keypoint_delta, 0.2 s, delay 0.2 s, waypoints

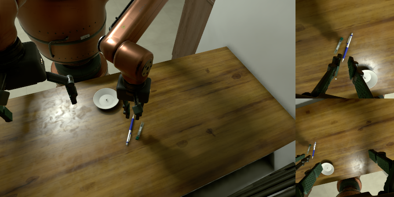R -229 431 253, 0 100 0, -92 0 -39, 138. L -3 600 349, 0 100 2, -99 0 11, 24. Camera 1447, 7 82 57, 100 -9 0

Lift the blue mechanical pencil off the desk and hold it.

R500500501 L488555486500499496500499494
